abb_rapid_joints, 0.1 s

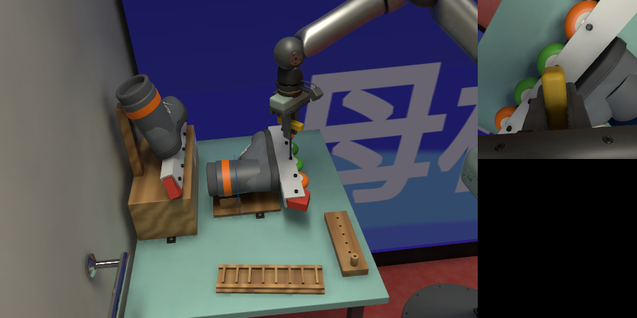R joints 56 50 60 89 -46 68 -118, 578 -179 206, 0 0 -100, 75 66 0, 17. Torso joints 582. Base. Camera 750 792 833, -2 -81 -58, -99 8 -7
MoveAbsJ [55.6,50.1,59.8,89.3,-45.8,67.9,-117.7], vmax, fine, tool0;
g_MoveTo 16.8;
Set_torso [581.8];
Set_base [0.0,0.0,0.0];

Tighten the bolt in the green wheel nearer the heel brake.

MoveAbsJ [55.7,50.7,59.9,89.5,-46.6,67.7,-120.5], vmax, fine, tool0;
g_MoveTo 0.0;
Set_base [0.1,0.0,0.0];
